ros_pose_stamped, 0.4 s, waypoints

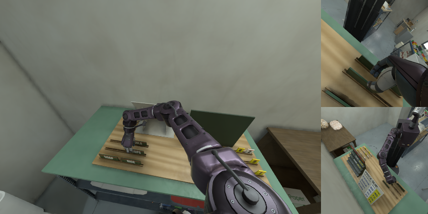R 501 -122 96, 7 -8 -99, -70 71 -11, 18, tips 13 24 104, 20 54 105, 6 54 105, -8 34 55, -18 33 50. Base. Camera 125 -48 682, 63 -46 -63, -59 -81 0
pose: {position: {x: 0.5006, y: -0.1217, z: 0.0955}, orientation: {x: -0.377, y: 0.925, z: -0.051, w: 0.019}}
gripper: {position: 0.0177}
thumb: {thumb_x: 0.0125, thumb_y: 0.0241, thumb_z: 0.1044}
index: {index_x: 0.0197, index_y: 0.0545, index_z: 0.1053}
middle: {middle_x: 0.0056, middle_y: 0.0542, middle_z: 0.1051}
ring: {ring_x: -0.0085, ring_y: 0.0342, ring_z: 0.0552}
little: {little_x: -0.0176, little_y: 0.0330, little_z: 0.0499}
base: {forward: 0.0000, left: 0.0000, turn_left: 0.000}

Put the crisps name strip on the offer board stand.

pose: {position: {x: 0.4996, y: -0.1239, z: 0.0958}, orientation: {x: -0.377, y: 0.925, z: -0.050, w: 0.020}}
thumb: {thumb_x: 0.0126, thumb_y: 0.0240, thumb_z: 0.1044}
middle: {middle_x: 0.0056, middle_y: 0.0543, middle_z: 0.1050}
ring: {ring_x: -0.0086, ring_y: 0.0344, ring_z: 0.0553}
little: {little_x: -0.0173, little_y: 0.0330, little_z: 0.0499}
base: {forward: -0.0009, left: -0.0009, turn_left: 0.000}
